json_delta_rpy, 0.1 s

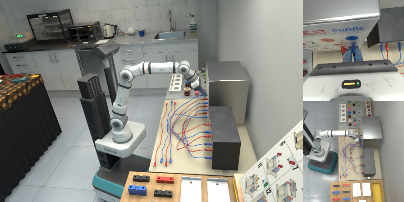R 664 170 223, 53 17 -83, 31 -95 0, 10. Base. Camera 998 -1059 909, -45 75 -49, 88 46 -11

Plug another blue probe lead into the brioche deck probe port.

{"arm": {"position": {"x": 2.1, "y": 0.8, "z": -0.5}, "grip": 0.00}}
